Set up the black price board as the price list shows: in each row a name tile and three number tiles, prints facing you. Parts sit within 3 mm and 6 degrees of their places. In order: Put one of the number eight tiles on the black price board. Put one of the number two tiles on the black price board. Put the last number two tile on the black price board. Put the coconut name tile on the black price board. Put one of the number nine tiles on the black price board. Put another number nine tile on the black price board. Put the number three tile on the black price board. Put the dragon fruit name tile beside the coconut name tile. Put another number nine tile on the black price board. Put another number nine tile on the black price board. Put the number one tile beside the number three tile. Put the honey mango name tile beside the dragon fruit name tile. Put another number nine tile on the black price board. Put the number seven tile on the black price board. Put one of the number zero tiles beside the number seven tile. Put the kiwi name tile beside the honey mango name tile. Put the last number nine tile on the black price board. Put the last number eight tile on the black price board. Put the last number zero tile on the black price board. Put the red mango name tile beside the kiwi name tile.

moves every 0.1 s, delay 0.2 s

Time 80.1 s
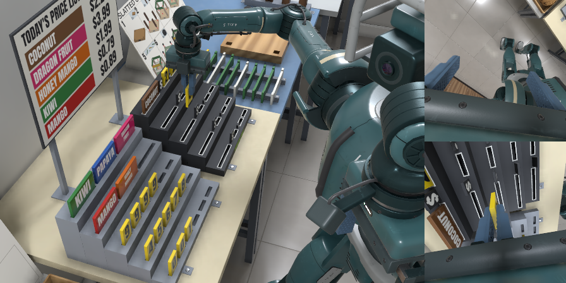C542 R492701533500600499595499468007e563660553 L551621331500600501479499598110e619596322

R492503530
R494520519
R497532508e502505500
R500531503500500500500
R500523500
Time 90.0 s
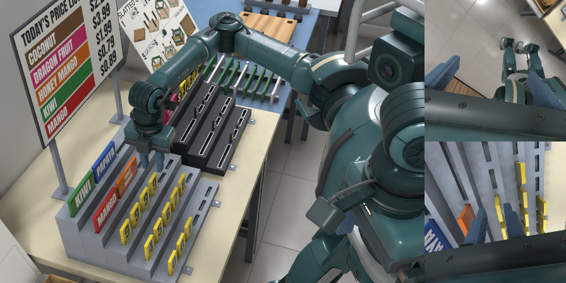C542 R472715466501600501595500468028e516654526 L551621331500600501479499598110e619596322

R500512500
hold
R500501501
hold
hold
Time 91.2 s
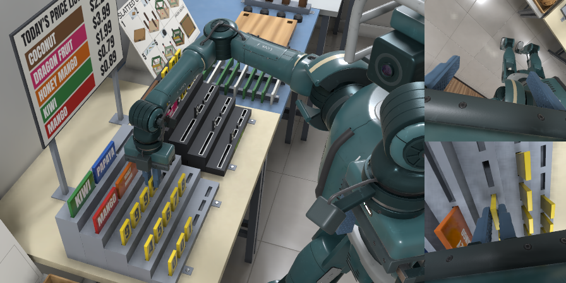C542 R472724464500600500595500468008e514656523 L551621331500600501479499598110e619596322

R500493500
R500483500
R503475508
R507473521
R512478534
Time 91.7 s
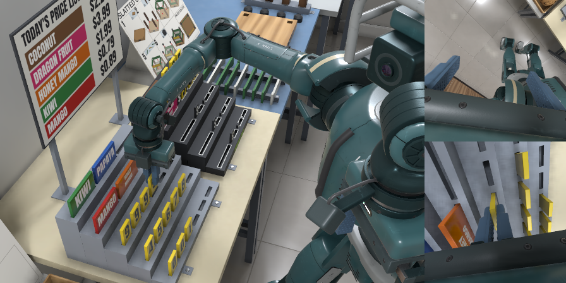C542 R472720464501600500595500468007e515655524 L551621331500600501479499598110e619596322

R514485544
R516491548
R517494548
R517495549
R517495550
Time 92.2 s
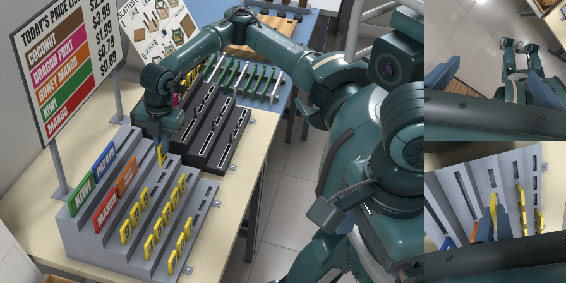C542 R478710482500600500595500468007e529654538 L551621331500600501479499598110e619596322

R517496550
R516496549
R516496549
R516495549
R517495550
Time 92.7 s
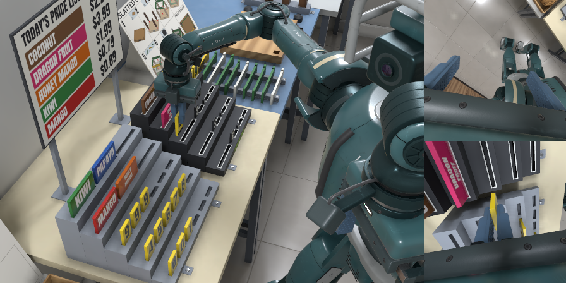C542 R488708509500600500595500468007e550657550 L551621331500600501479499598110e619596322

R516496550e531509504
R516496550e528511503
R516496549e525510502
R517496549
R517496550
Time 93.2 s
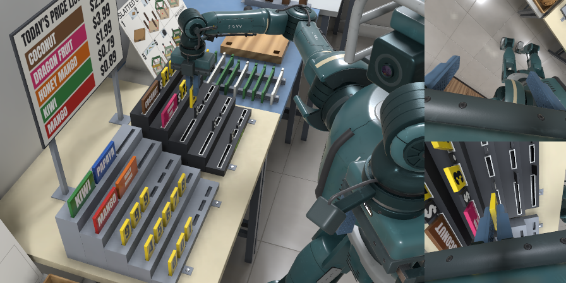C542 R497705536500600500595500468007e569662554 L551621331500600501479499598110e619596322

R516499549
R516505548
R514514542e512505499
R511524531e509506499
R506529518
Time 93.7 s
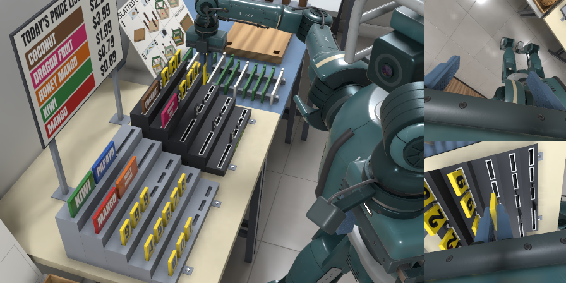C542 R506705563500600499595499468007e579664554 L551621331500600501479499598110e619596322

R502526508
R500517502
R500507500500500500500
hold
R500500499
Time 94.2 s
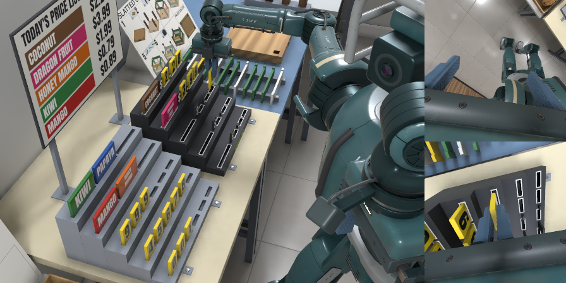C542 R509717572500600500595500468007e581665554 L551621331500600501479499598110e619596322

hold
R501501500
R501503500
R501507500
R500510500
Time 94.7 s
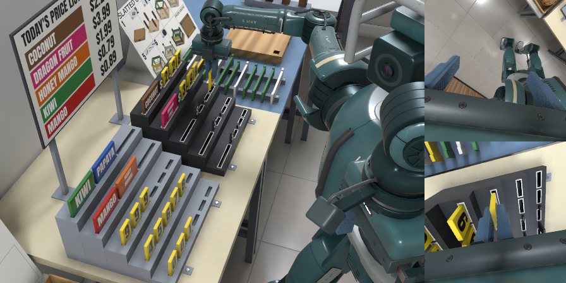C542 R509718572500600500595500468007e582665554 L551621331500600501479499598110e619596322

R500511500
R500512500
R500510500
hold
hold
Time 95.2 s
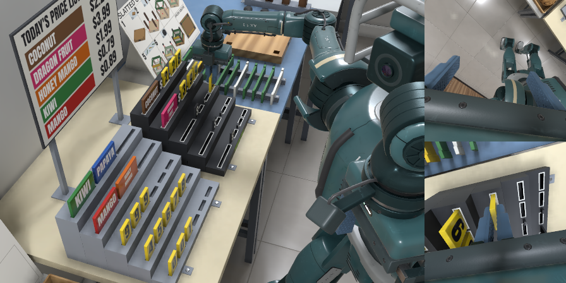C542 R510723572500600500595500468007e582665554 L551621331500600501479499598110e619596322

hold
R500500500500500500521
hold
R500499500
R500496500
R500488500
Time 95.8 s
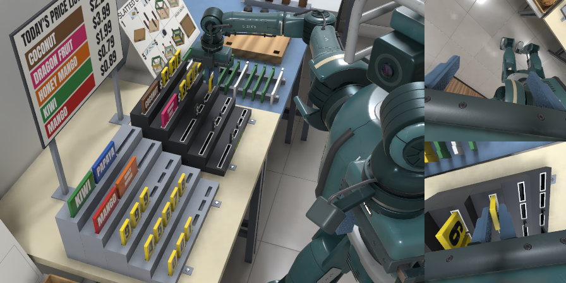C542 R509724572500600500595500468018e582665554 L551621331500600501479499598110e619596322

R499480497e499502500
R495475485e497503500
R490474472
R486481460
R484490453
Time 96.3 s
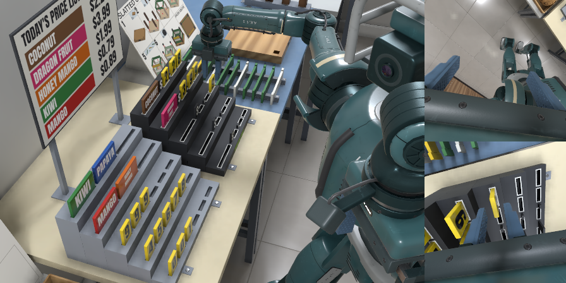C542 R509716570500600500595500468028e582666554 L551621331500600501479499598110e619596322

R483496450
R483499450
R483501449499500500500
R483501449
R483501450
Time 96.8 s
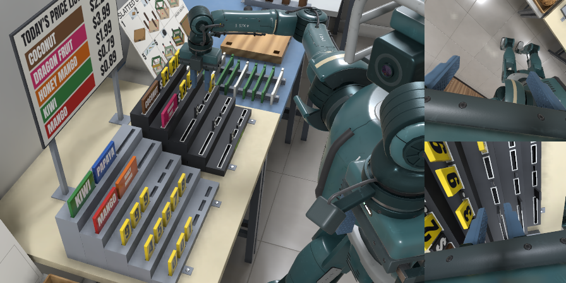C542 R500710545501600500595500468028e574663554 L551621331500600501479499598110e619596322

R483500450
R483500450
R483500450
R483500449
R483501449e460490483
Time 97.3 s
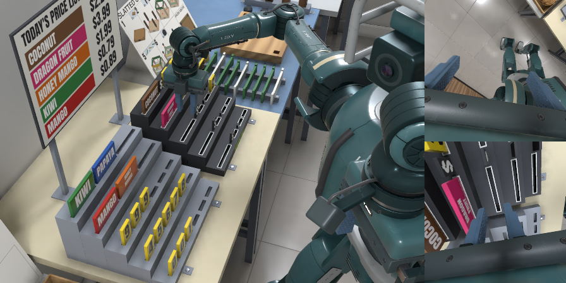C542 R491711518501600500595499468028e557659552 L551621331500600501479499598110e619596322

R483501450e459489480
R483500451e460489477
R483500450
R483500450
R483501449
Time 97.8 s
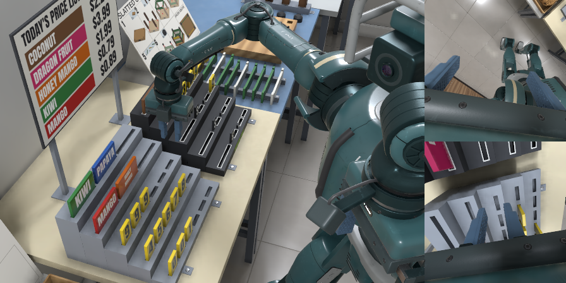C542 R481711490501600500595499468028e535654542 L551621331500600501479499598110e619596322

R483501450
R483504450
R484508453e471496461
R488516464e479502469
R491522475e486508478
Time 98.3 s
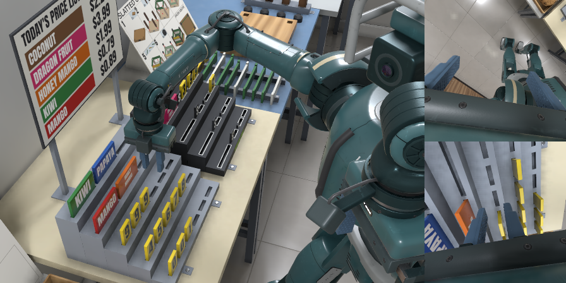C542 R472712463501600500595499468028e515651523 L551621331500600501479499598110e619596322

R496525488
R499521497
R500512501
R500504500
hold
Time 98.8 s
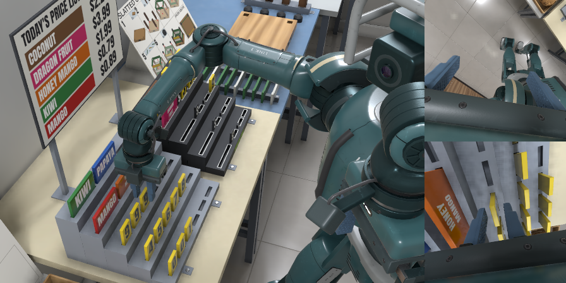C542 R468723451501600500595499468028e508654513 L551621331500600501479499598110e619596322

hold
R500500501500500500472
hold
hold
hold
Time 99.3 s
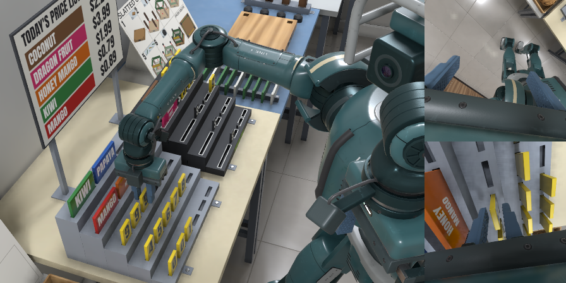C542 R468724451501600500595499468019e508655513 L551621331500600501479499598110e619596322

hold
hold
R500498500
R500489500
R501479503
R506478517
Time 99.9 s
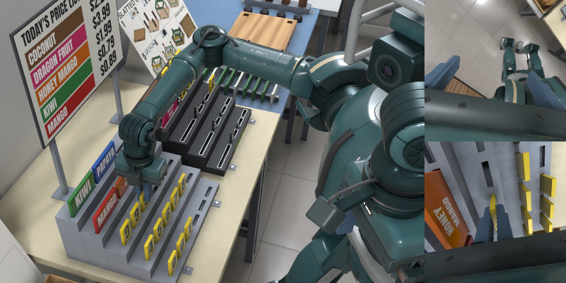C542 R468723451501600500595499468007e508655513 L551621331500600501479499598110e619596322

R511482532
R514487543
R516491547
R517493549
R517494549e535499533
